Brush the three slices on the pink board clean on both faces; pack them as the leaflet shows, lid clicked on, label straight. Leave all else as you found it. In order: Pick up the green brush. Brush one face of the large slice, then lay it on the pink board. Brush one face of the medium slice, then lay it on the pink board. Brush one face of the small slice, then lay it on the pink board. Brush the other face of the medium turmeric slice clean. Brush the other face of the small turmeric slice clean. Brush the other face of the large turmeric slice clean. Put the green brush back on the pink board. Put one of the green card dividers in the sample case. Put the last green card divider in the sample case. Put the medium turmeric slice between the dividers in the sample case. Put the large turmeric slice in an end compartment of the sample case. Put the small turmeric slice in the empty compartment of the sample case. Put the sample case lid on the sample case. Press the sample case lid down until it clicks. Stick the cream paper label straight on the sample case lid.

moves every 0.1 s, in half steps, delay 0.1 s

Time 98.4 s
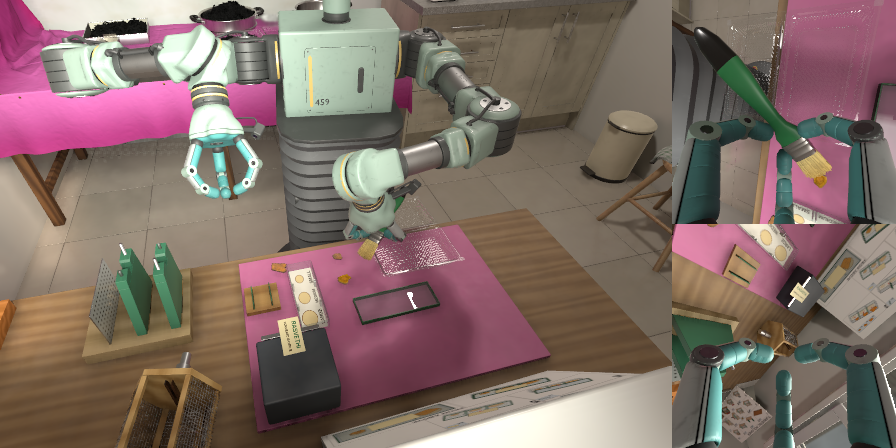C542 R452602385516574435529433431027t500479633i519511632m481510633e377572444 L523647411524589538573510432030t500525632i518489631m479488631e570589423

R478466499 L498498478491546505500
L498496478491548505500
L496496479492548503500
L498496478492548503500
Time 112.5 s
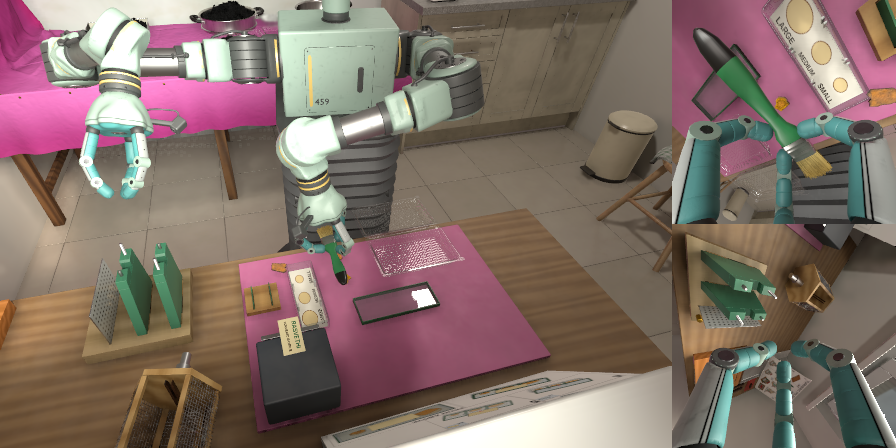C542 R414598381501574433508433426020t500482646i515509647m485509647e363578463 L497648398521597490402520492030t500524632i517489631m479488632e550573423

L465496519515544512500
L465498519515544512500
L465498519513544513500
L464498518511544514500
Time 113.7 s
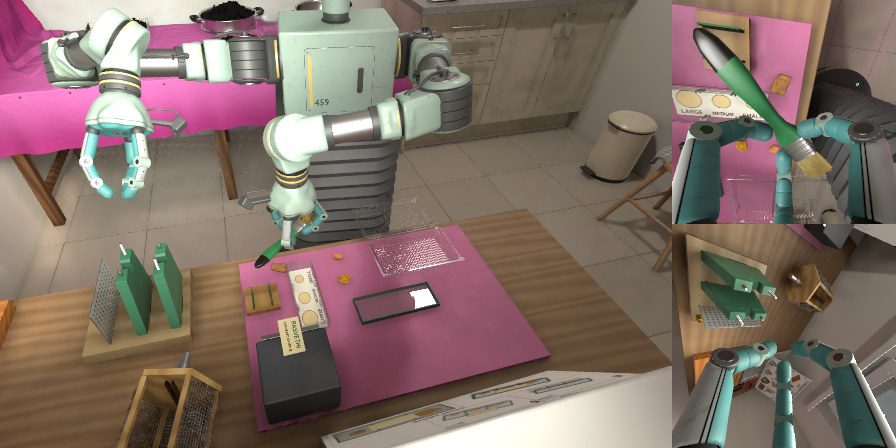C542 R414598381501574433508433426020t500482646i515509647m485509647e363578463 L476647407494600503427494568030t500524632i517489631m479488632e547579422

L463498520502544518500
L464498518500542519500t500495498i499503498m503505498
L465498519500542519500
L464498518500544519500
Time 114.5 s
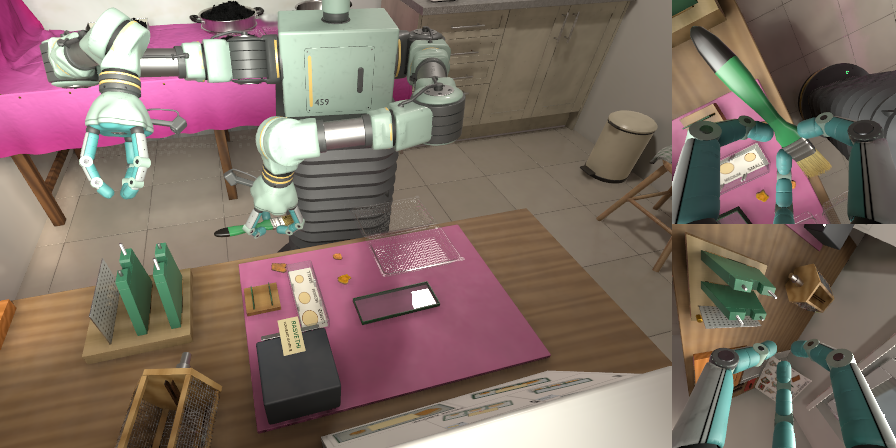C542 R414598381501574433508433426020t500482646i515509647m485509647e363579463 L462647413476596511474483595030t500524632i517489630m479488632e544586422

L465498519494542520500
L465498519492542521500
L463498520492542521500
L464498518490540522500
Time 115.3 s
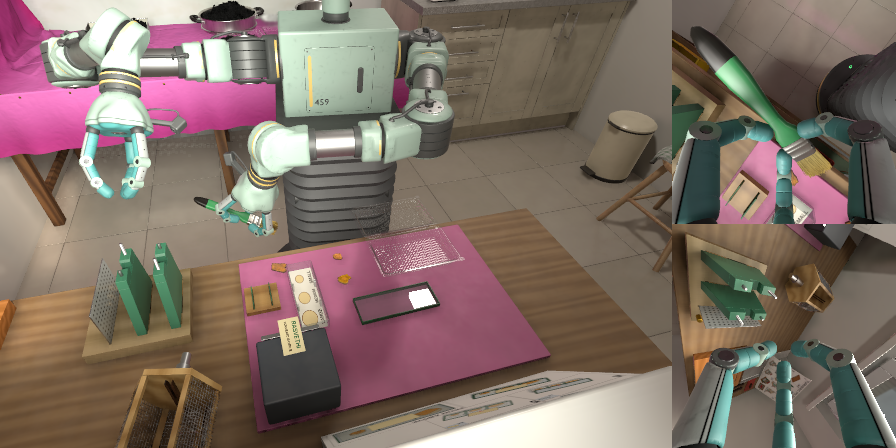C542 R414598381501574433508433426020t500482646i515509647m485509647e363579463 L448648418459589518527493596030t500524632i517489630m479488632e541593422

L465498519489536523500
L468498517489532521500
L475498513490526518500
L486496508
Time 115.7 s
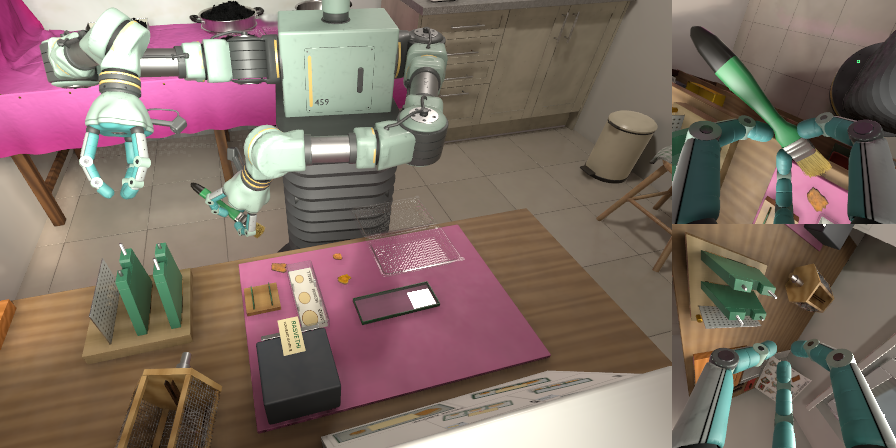C542 R414598381501574433508433426020t500482646i515509647m485509647e363578463 L441648421452585522547504588030t500524632i517489630m479488632e539597423

L496496505
hold
hold
L501498502500500500500
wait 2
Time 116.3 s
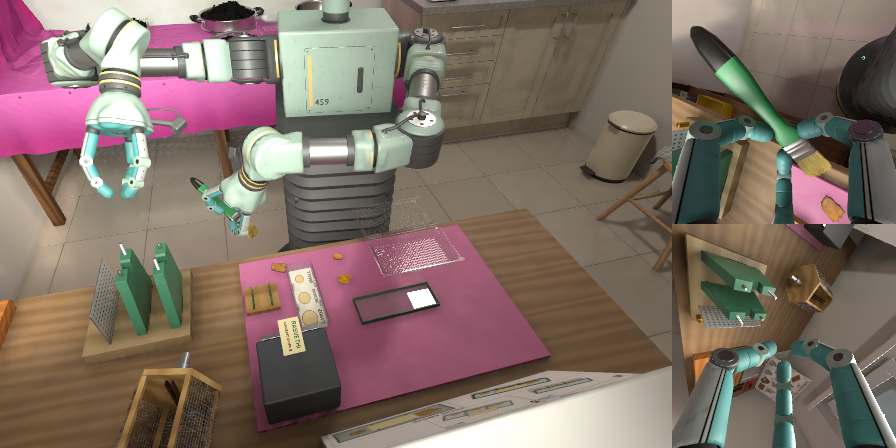C542 R414598381501574433508433426020t500482646i515509647m485509647e363578463 L440647422450584522551507586030t500524632i517489630m479488632e538598423

L519504486
L540514466
L562526441
L573532431
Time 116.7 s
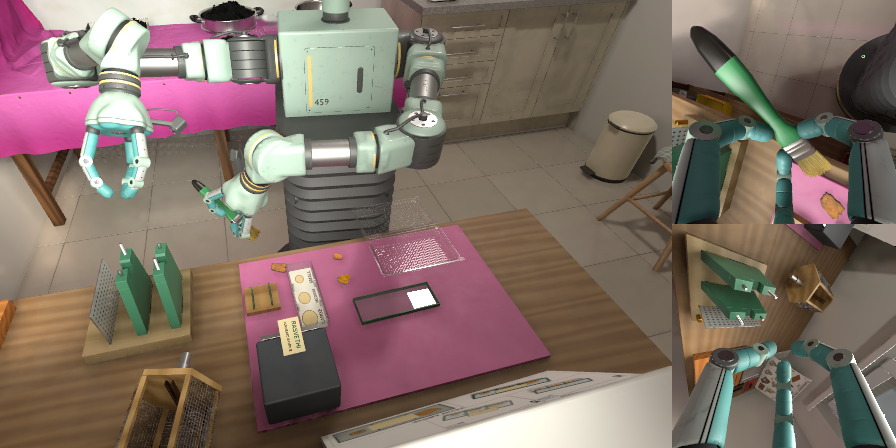C542 R414598381501574433508433426020t500482646i515509647m485509647e363578463 L444649418450584522551507586030t500524632i517489630m479488632e542599422

L566536436
L552536451
L529532475
L513524490
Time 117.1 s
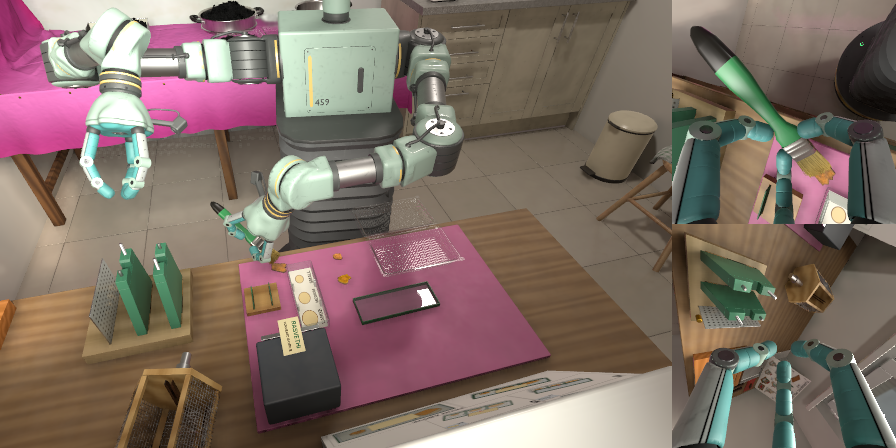C542 R414598381501574433508433426020t500482646i515509647m485509647e363579463 L454656407450584523551507586030t500524632i517489630m479488632e549602422

L503516501
L499510503
L489506509
L477502516
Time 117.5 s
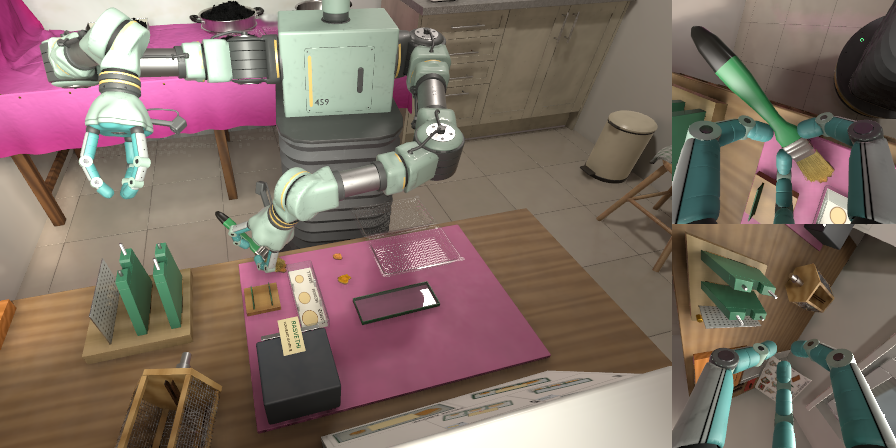C542 R414598381501574433508433426020t500482646i515509647m485509647e363579463 L455659407450584523551507586030t500524632i517489630m479488632e548604422

L468498520
L468494520
L476484515i500502499e476500503
L494474509e491496501
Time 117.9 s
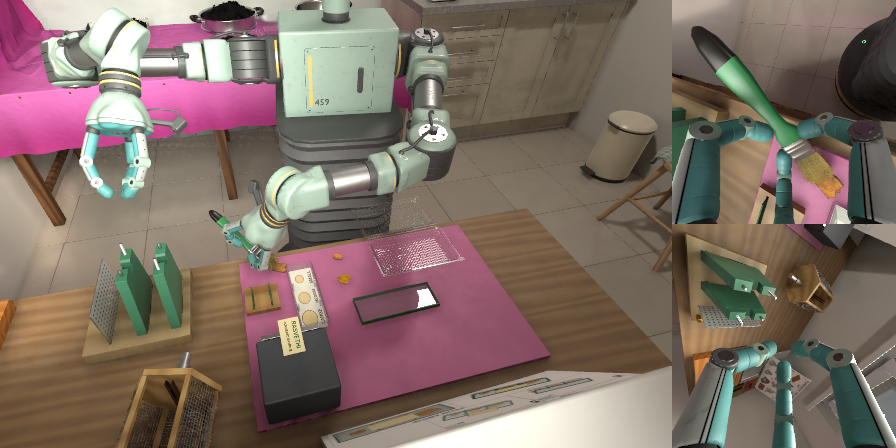C542 R414598381501574433508433426020t500482646i515509647m485509647e363579463 L449659409450584523551507586030t500524632i517489630m479488632e543604423

L524476492
L548484479
L547504478
L529514489
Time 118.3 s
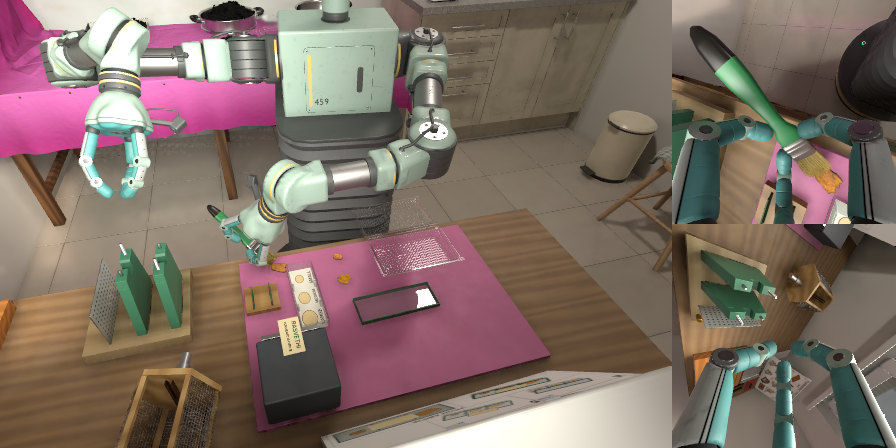C542 R414598381501574433508433426020t500482646i515509647m485509647e363578463 L453656407450584522551507586030t500524632i518489630m479488632e548603422

L507518500
L498512504
L487504510
L476500515
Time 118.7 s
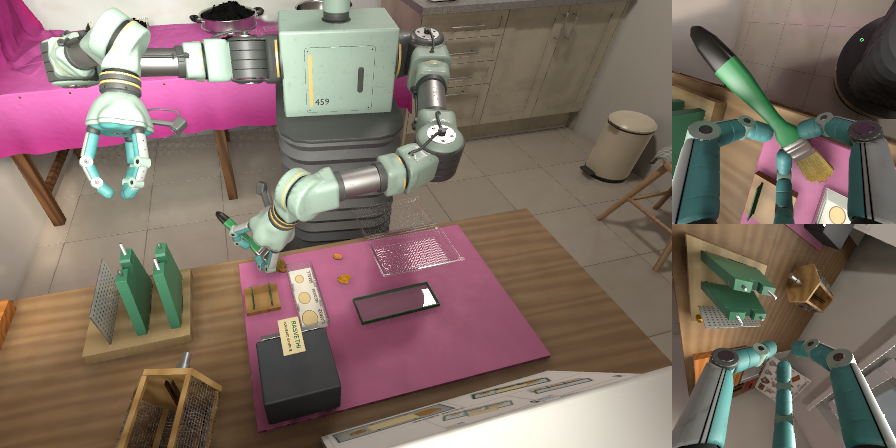C542 R414598381501574433508433426020t500482646i515509647m485509647e363578464 L455659407450584523551507586030t500524632i518489630m479488632e548605423

L468498520
L468496520
L477484516
L493474507
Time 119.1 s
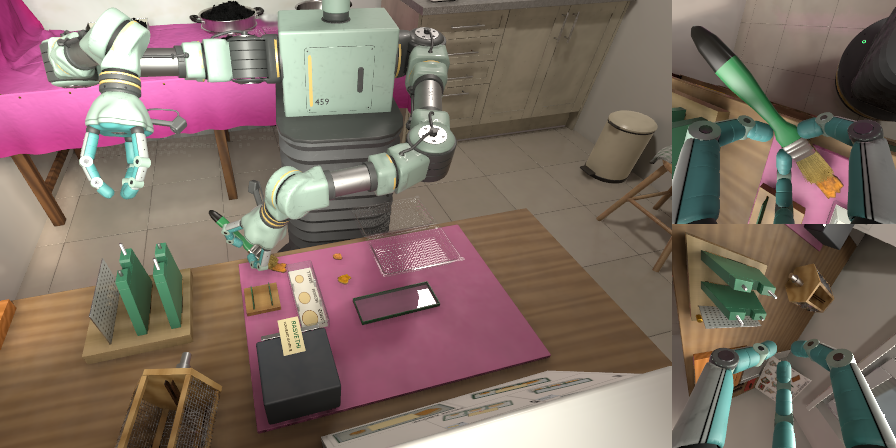C542 R414598381501574433508433426020t500482646i515509647m485509647e363578463 L449659409450584523551507586030t500524632i518489630m479488632e543605423

L523474491
L547486481
L548504479
L529514489
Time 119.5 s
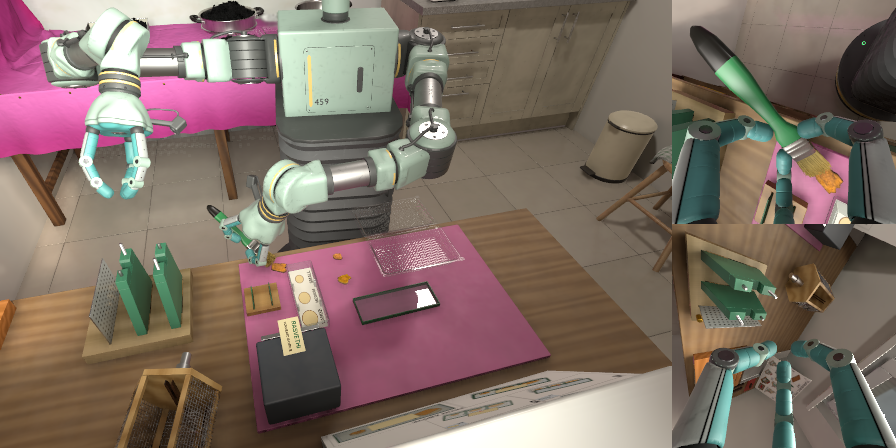C542 R414598381501574433508433426020t500482646i515509647m485509647e363578463 L453656407450584522551507586030t500524632i518489630m479488632e548603422

L509518499
L498512504
L487506510
L476500515
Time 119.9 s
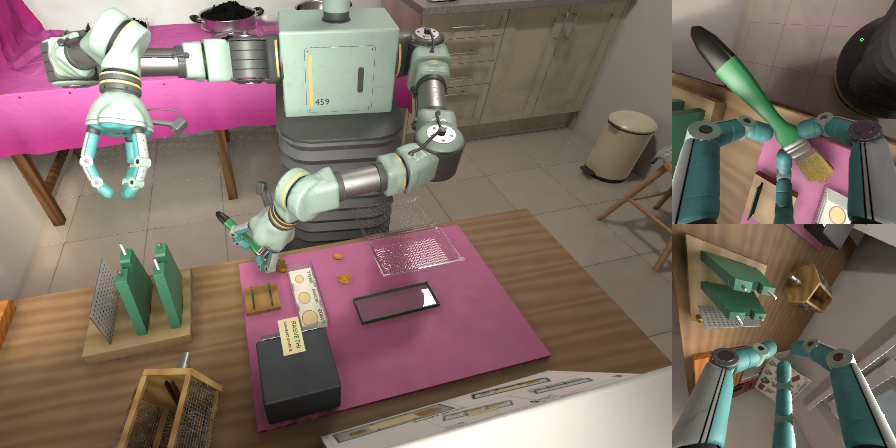C542 R414598381501574433508433426020t500482646i515509647m485509647e363578464 L455659407450584523551507586030t500524632i518489630m479488632e548605423

L468498520
L468494520
L477484516
L493474507
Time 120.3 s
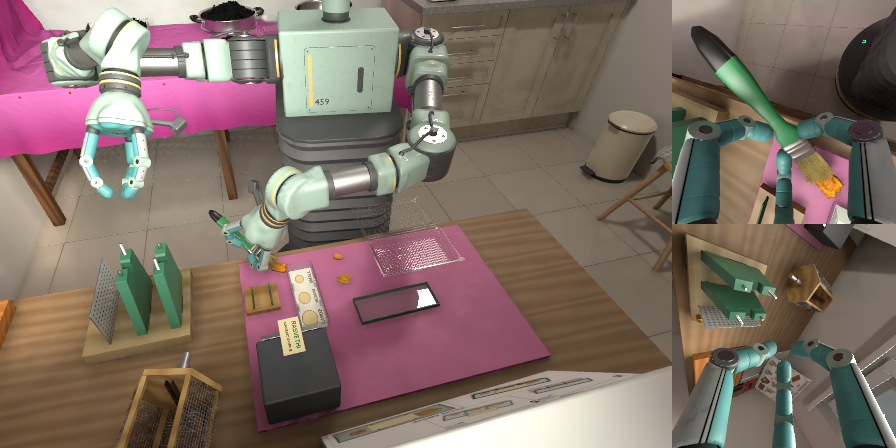C542 R414598381501574433508433426020t500482646i515509647m485509647e363578463 L449659409450584523551507586030t500524632i518489630m479488632e543605423

L524474492
L547486481
L548504479
L529514489
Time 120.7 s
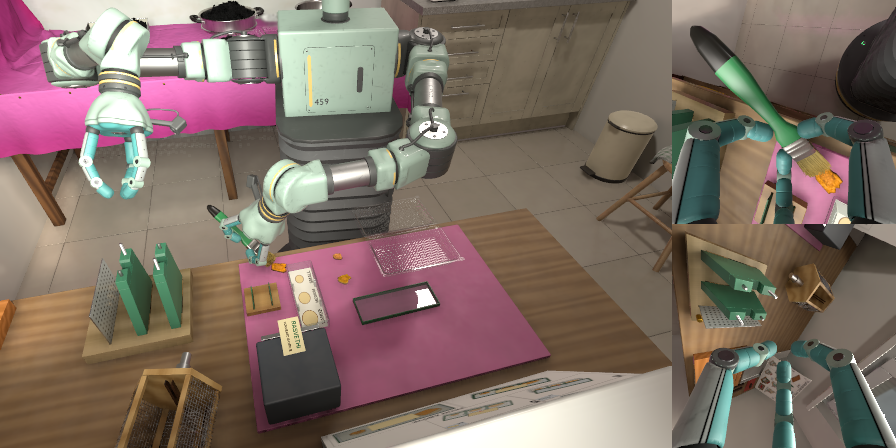C542 R414598381501574433508433426020t500482646i515509647m485509647e363578463 L453656407450584522551507586030t500524632i518489630m479488632e548603422

L509516499
L498512504
L486506508
L476502515
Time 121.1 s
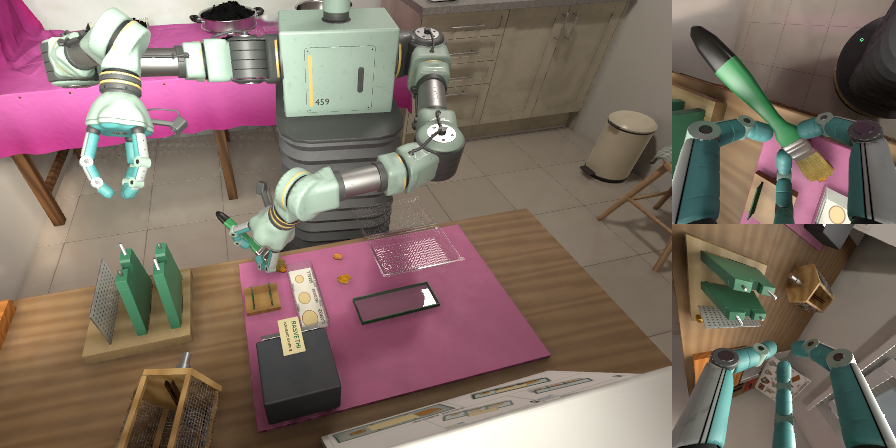C542 R414598381501574433508433426020t500482646i515509647m485509647e363578464 L455659407450584523551507586030t500524632i518489630m479488632e548605422

L468498520
L468494520
L477484516
L494474509
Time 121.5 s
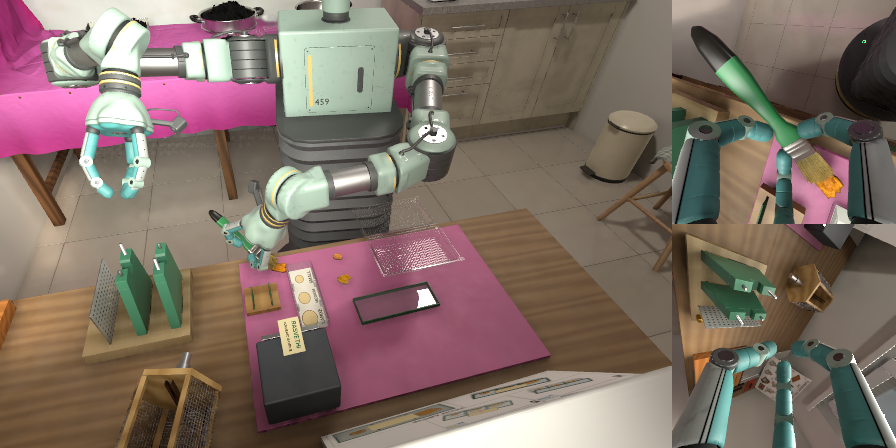C542 R414598381501574433508433426020t500482646i515509647m485509647e363578463 L449659409450584523551507586030t500524632i518489630m479488632e543604423

L524474492
L547486481
L547504478
L529514489
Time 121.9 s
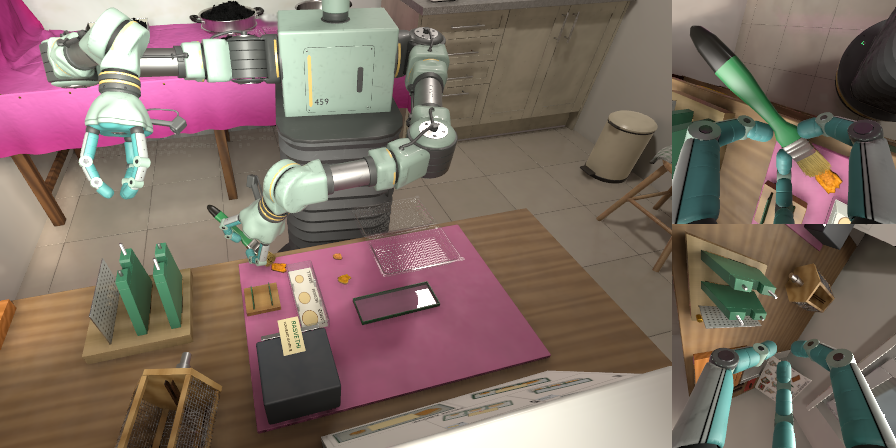C542 R414598381501574433508433426020t500482646i515509647m485509647e363578463 L453656407450584522551507586030t500524632i518489630m479488632e548603422

L509516499
L498512504
L487506510
L477502516t500494497i500502500
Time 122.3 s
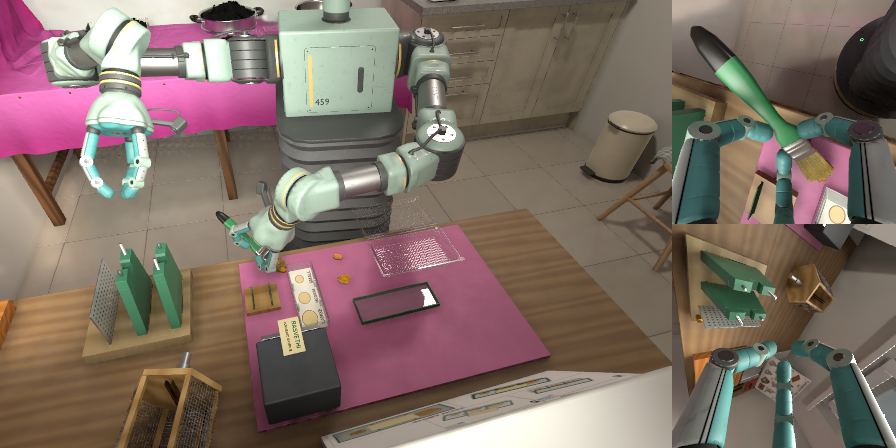C542 R414598381501574433508433426020t500482646i515509647m485509647e363578464 L455659406450584523551507586030t500524632i518489630m479488632e548604422

L468498520
L468494520
L476484515
L490472511
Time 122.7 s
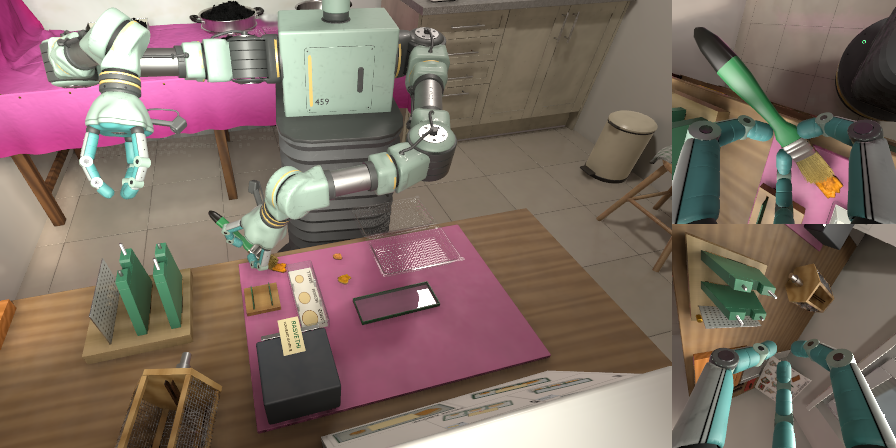C542 R414598381501574433508433426020t500482646i515509647m485509647e363578463 L449659409450584523551507586030t500524632i518489631m479488632e543604423

L498462515
L502458529
L501456551
L502456567e514486496
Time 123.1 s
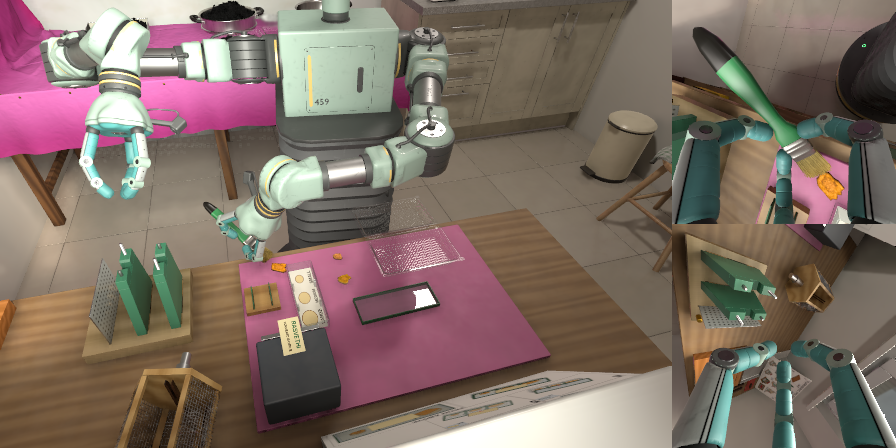C542 R414598381501574433508433426020t500482646i515509647m485509647e363578463 L448654412450584522551507586030t500524632i518489631m479488632e545600422

L501464570e508492497
L501472558
L500482535
hold
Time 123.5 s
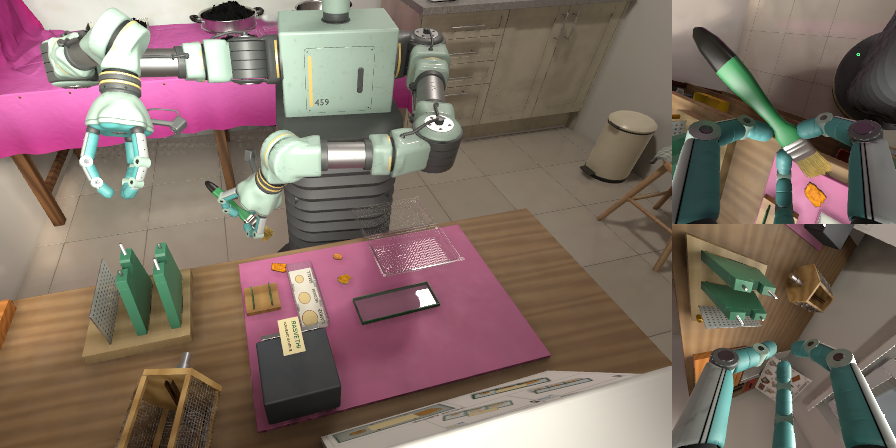C542 R414598381501574433508433426020t500482646i515509647m485509647e363578463 L448648423450584522551508586030t500524632i518489631m479488632e547599422

hold
hold
L510506482
L520514460
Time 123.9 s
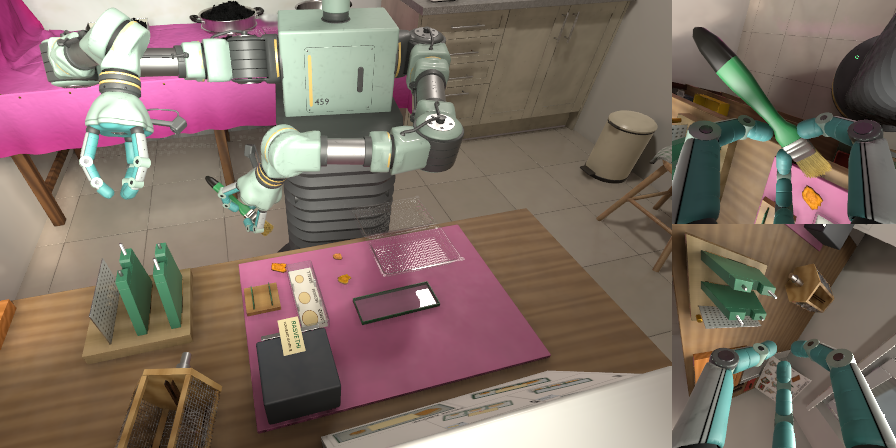C542 R414598381501574433508433426020t500482646i515509647m485509647e363578463 L448647424450584522551507586030t500524632i518489631m479488632e547599422

L531528432
L536534421
L533538428
L526536447
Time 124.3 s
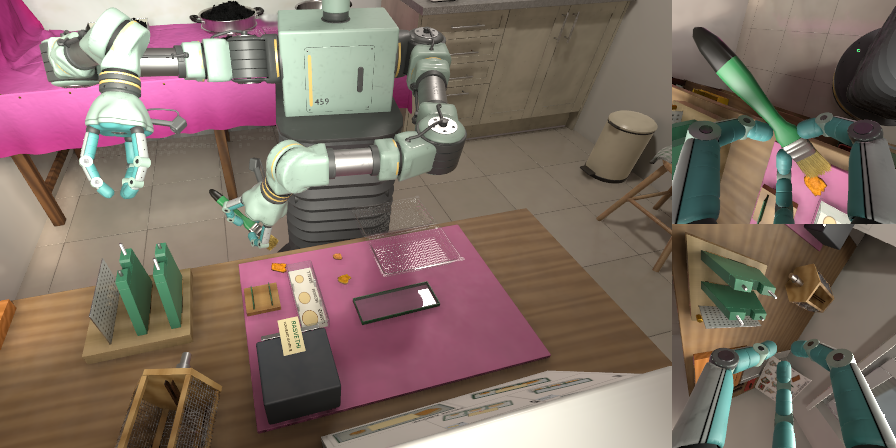C542 R414598381501574433508433426020t500482646i515509647m485509647e363578463 L453653412450584523551507586030t500524632i518489631m479488632e549602422

L515532472
L507526489
L503518501
L498510504
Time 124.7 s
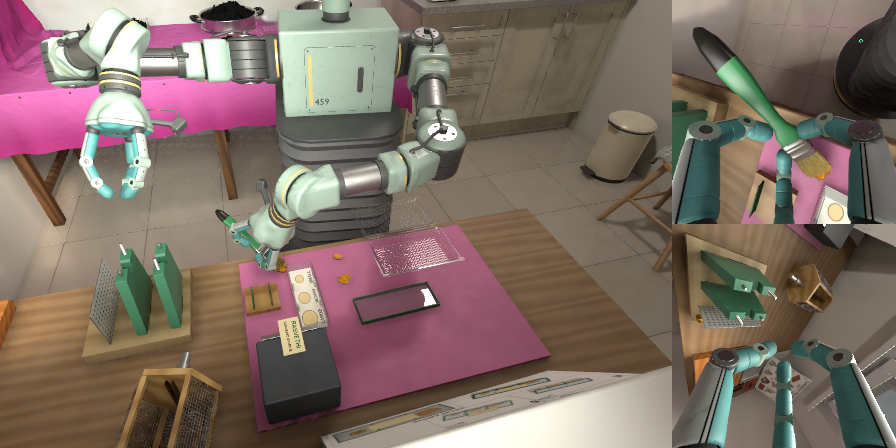C542 R414598381501574433508433426020t500482646i515509647m485509647e363578463 L455659407450584523551507586030t500524632i518489631m479488632e549604422

L489504509
L476500515
L466498521
L464494522
